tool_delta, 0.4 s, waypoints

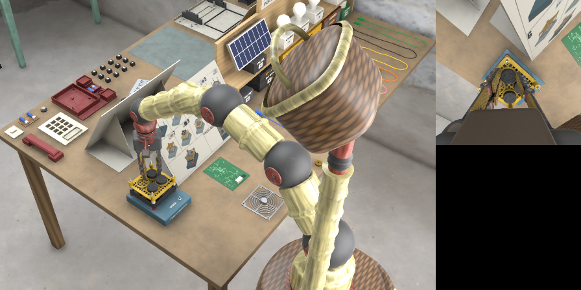R -235 1406 1298, 0 100 0, 100 0 10, 36. Base. Camera 2323, 0 70 71, 100 0 0

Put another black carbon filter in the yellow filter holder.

R500500500500500500515 B500500500
